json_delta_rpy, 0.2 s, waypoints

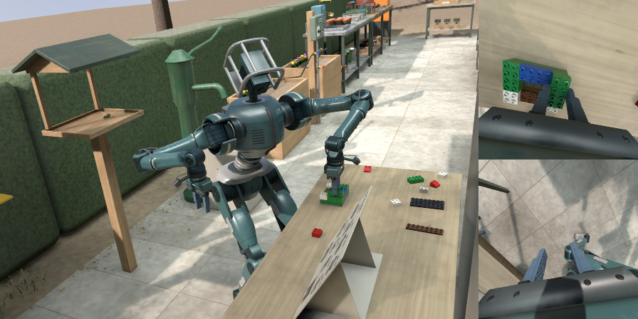R 235 -425 136, 1 0 -100, -99 -14 -1, 46. L 403 121 73, -1 1 -100, 50 -87 -1, 31. Base. Camera 1571 -1064 917, -79 49 -38, 56 82 -10

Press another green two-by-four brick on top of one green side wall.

{"left": {"position": {"x": -2.2, "y": 0.2, "z": -2.0}, "grip": 0.00}, "base": {"forward": 0.2, "left": -0.1, "turn_left": 0.0}}
